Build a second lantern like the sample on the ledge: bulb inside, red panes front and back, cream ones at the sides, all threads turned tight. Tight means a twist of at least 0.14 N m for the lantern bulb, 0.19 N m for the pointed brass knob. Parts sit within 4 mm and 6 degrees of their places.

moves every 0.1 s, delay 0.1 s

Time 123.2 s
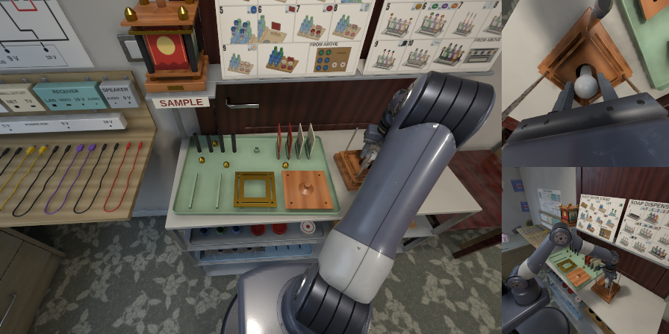C551 R611648380500600500404500528046e571548318

R499499499500452500500
R499500499500448500500
R500499499500448500500
R500499500500448500500
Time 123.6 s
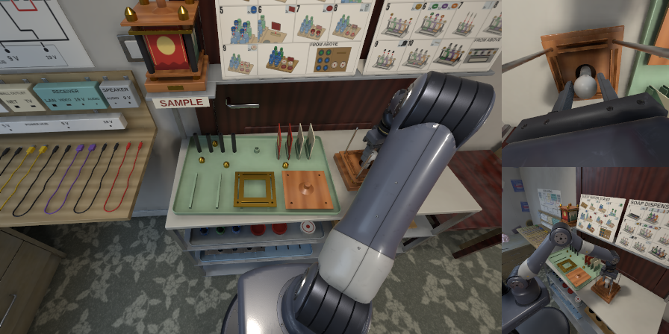C551 R611648380500600500410500456046e571548318

R500499500500447499500
R500500499500448499500
R500500499500448500500
R500499499500447500500
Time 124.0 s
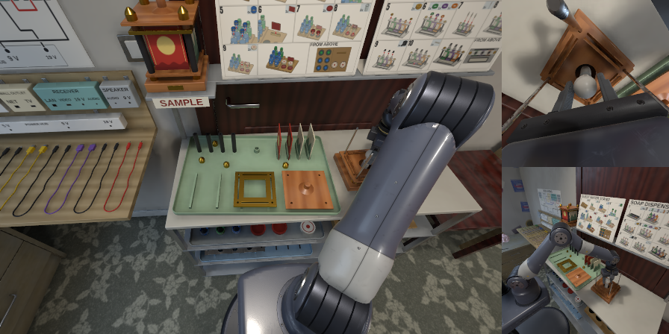C551 R611649380500600501469501405046e571548318

R500499499500448500500
R500499499499448500500
R500499500499447499500
R499499500500447499500
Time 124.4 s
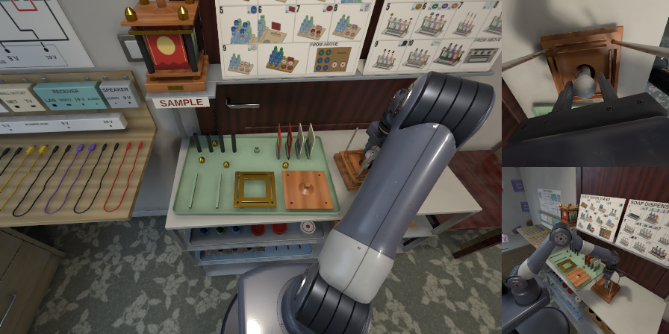C551 R612648380500600500545500411046e571548318

R499499499500447500500
R500499499500447500500
R500500500500447500500
R500500499500448500500
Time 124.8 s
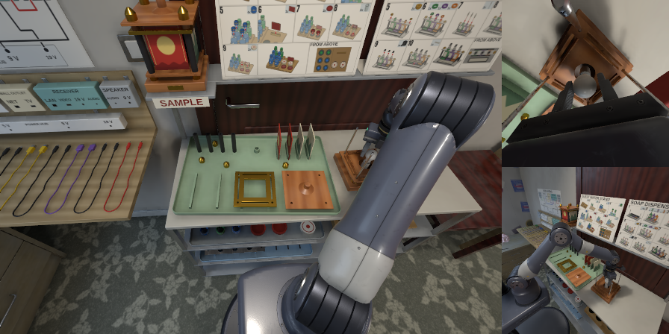C551 R611648380500600501595500470046e571548318

R500499499500448499500
R500499499500447499500
R499499500499448500500
R500499500499448500500
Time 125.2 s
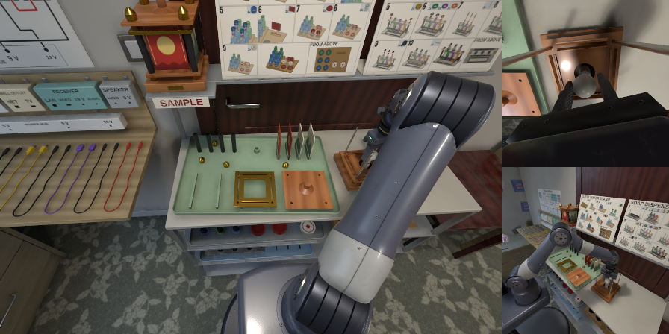C551 R611648380500600500589500546046e571548318

R500499499500447499500
R500500499500447499500
R499499499500447500500
R500499499500447500500
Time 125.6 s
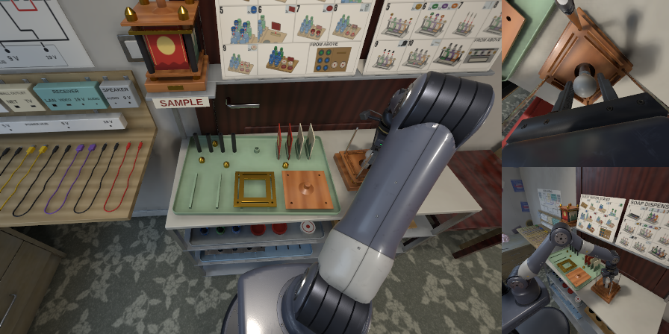C551 R611648380500600500529500596046e571548318

R500499499500460500500
R500500500500480500500
hold
hold
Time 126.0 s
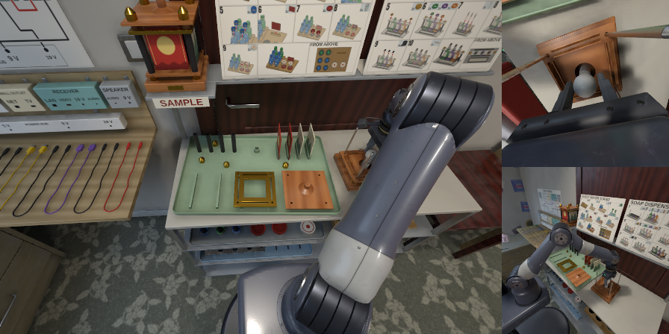C551 R612648380500600500492500600046e571548318

hold
R500499499500500500495
hold
R500499499500500500495
R499499499500500500495
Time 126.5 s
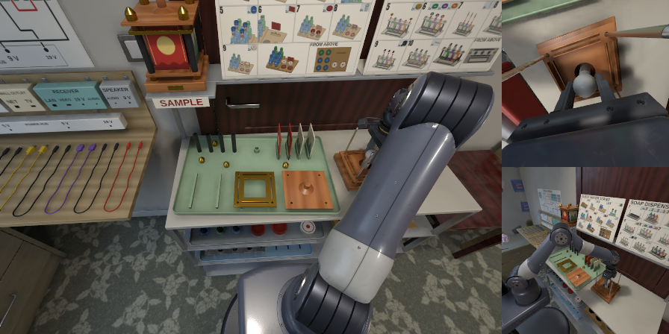C551 R612648380500600500492500600039e571548318

R499499499500500500495
hold
R499499499500512500495
R499499499500533500500
R499499499500547500500
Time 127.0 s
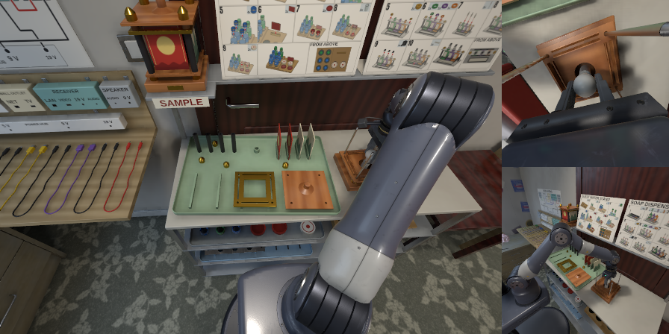C551 R612648380500600500506500600038e571548318

R499499500501552500500
R499499500501553500500
R500499500501553500500
R500499500501553500500
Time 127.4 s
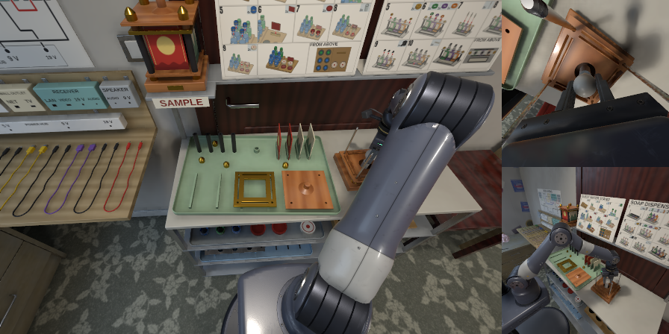C551 R611648380500600500574500567038e571548318

R500499501501553500500
R500499501501553500500
R500499501501553500500
R501499501501553500500
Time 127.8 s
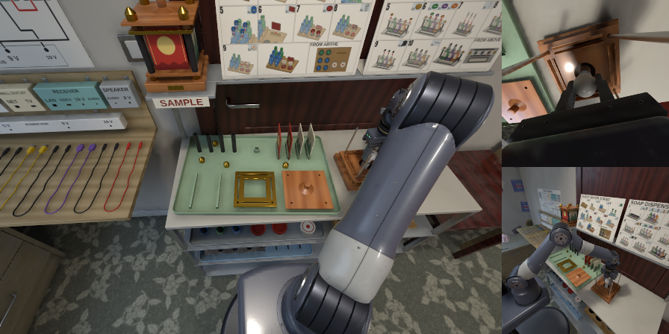C551 R611648380500600500600500494038e571548318

R501499501501552500500
R501499501501552500500
R501499501501553500500
R502499501501553500500
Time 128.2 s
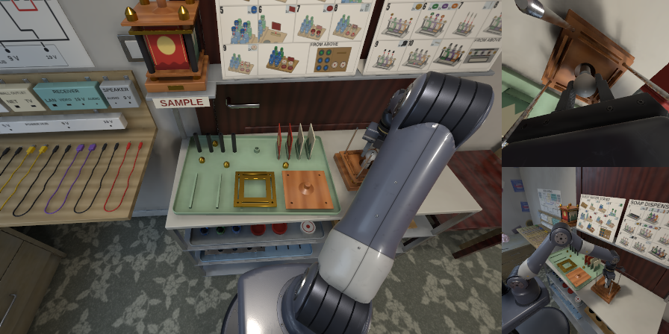C551 R611649380500600500566500425038e571548318

R502499500501553500500
R502499500501552500500
R502499500501552500500
R502499500501553500500
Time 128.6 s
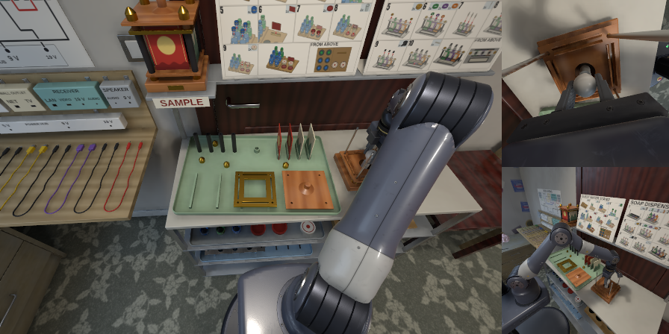C551 R611649380500600500494499400038e571548318

R502499499501554499500
R502499499501552499500
R502499499501553499500
R502499499501553500500
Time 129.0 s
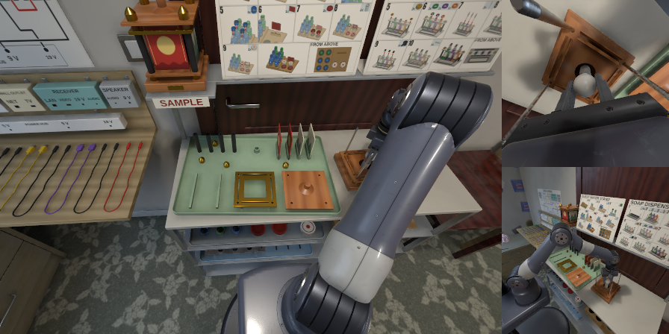C551 R611649380500600500424500435038e571548318

R502499498501552500500
R502499498500553499500
R501499498500553499500
R501499498500541500500
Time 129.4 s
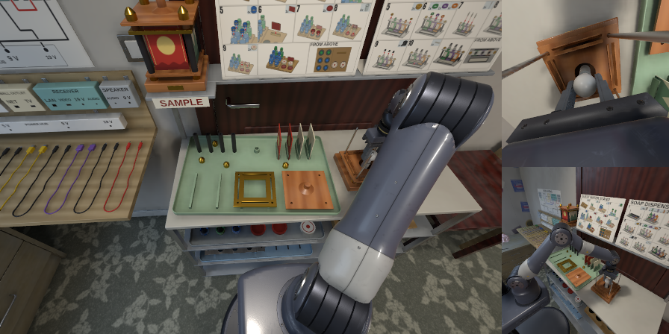C551 R611649380500600500400500508038e571548318

R501499498500520500500
hold
hold
R500499498500499499510
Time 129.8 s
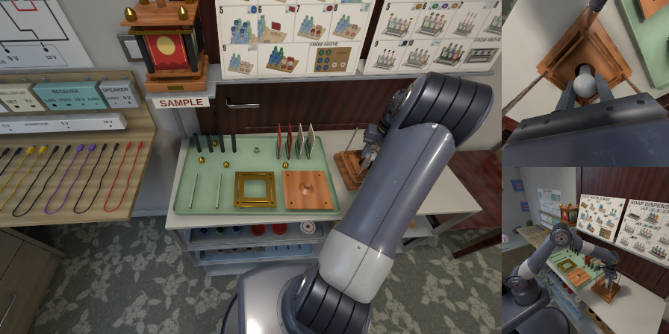C551 R611649380500600501406500535038e571548318

R500499498500499499508
R500499498500500500500
hold
R500500499500496500500
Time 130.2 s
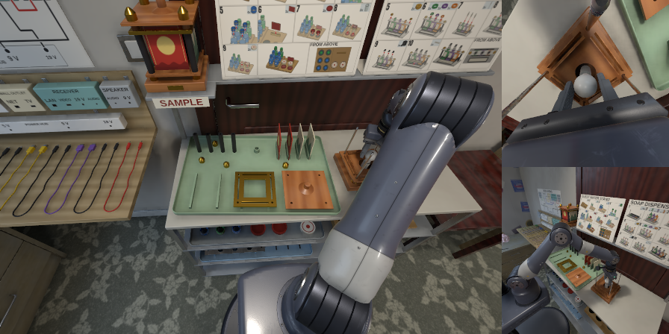C551 R611649380500600501406500535046e571548318

R500500499500478500500
R500500499500458500500
R500499499500449499500
R500499499500447499500
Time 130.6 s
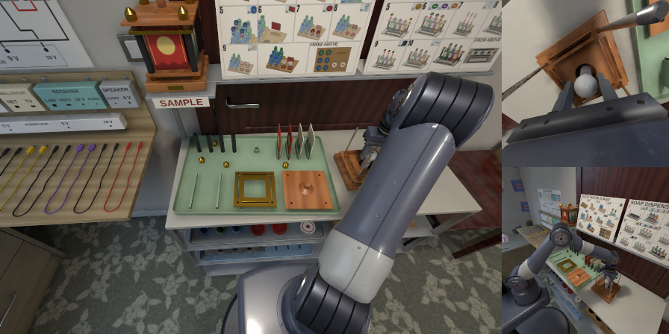C551 R611649380500600501400500494046e571548318

R500499500499447500500
R500499500499448500500
R500499499500447500500
R499499499500447500500
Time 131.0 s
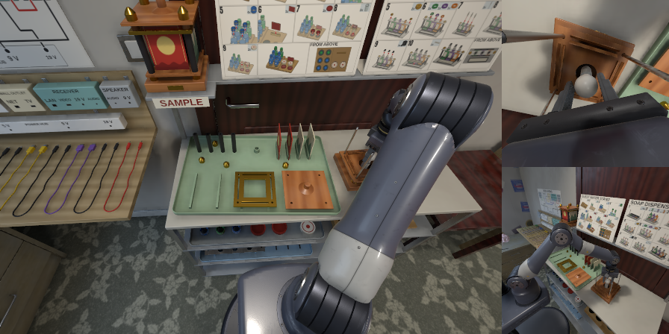C551 R612649380500600500434500425046e571548318

R500500499500447500500
R500500499500448500500
R500499499500448500500
R499499500500447499500
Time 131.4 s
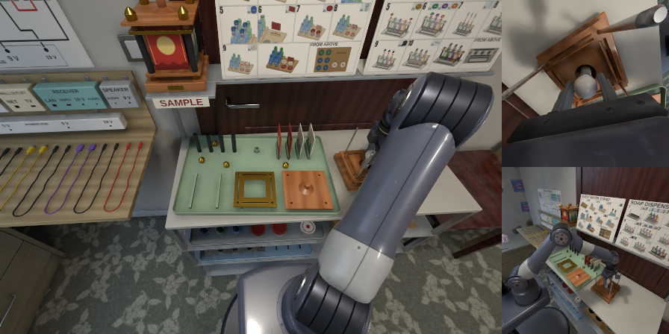C551 R612649380500600500507500400046e571548318

R500499500500447499500
R500499499500448500500
R500499499500448500500
R500500499500447500500
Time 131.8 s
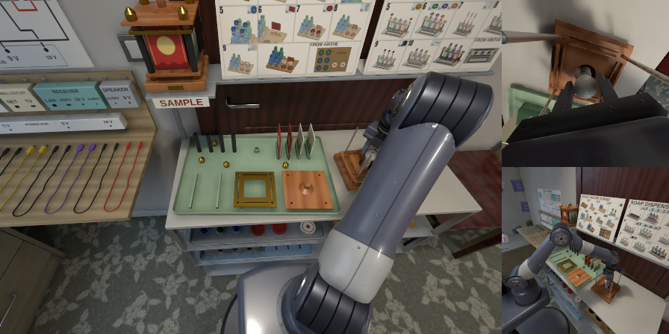C551 R612649380500600501576500435046e571548318

R499500499500447499500
R500499499500447499500
R500499499499447499500
R500499499499448500500
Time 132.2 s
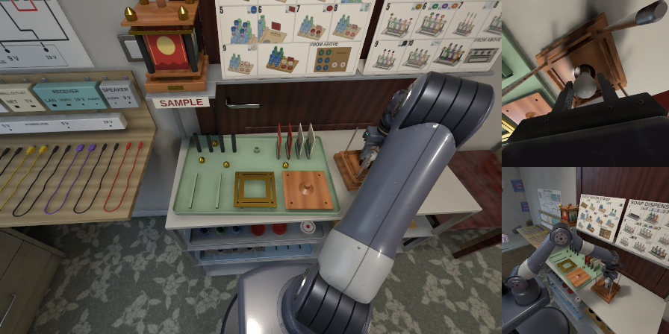C551 R612649380500600501600499508046e571548318

R499500500500447500500
R500499499500447500500
R500499499500448499500
R500499499500447499500
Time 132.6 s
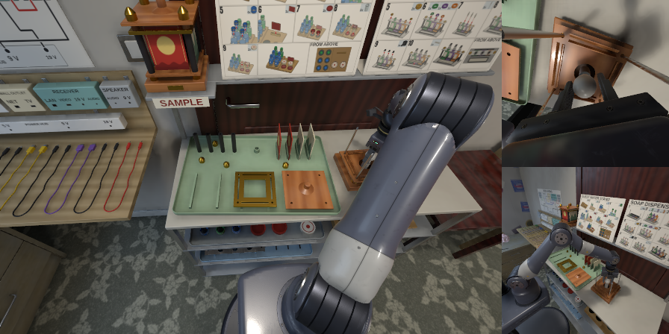C551 R612649380500600500564500577046e571548318

R499500499500447500500
R499500499500451500500
R500499499500469500500
hold
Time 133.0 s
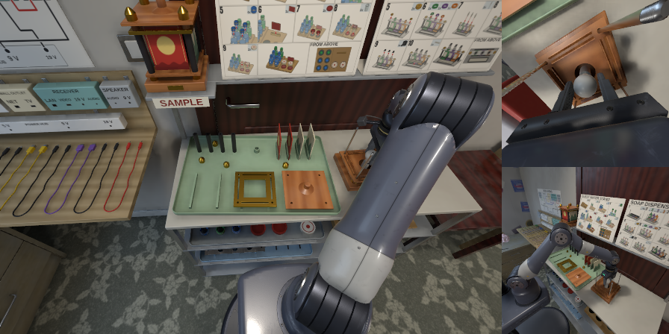C551 R611649380500600500496500600046e571548318

hold
hold
R500500500500500500495
hold
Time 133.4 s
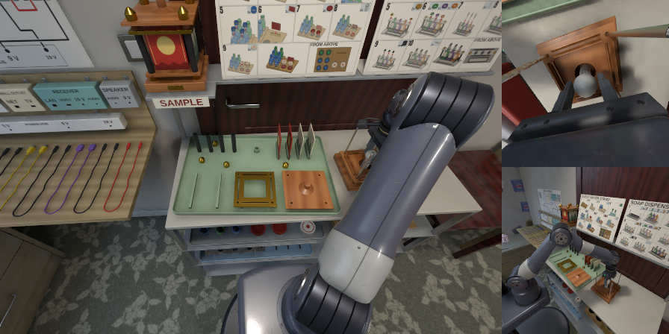C551 R612649380500600500493500600045e571548318

hold
R499499499500500499495
hold
R499499499500500500495
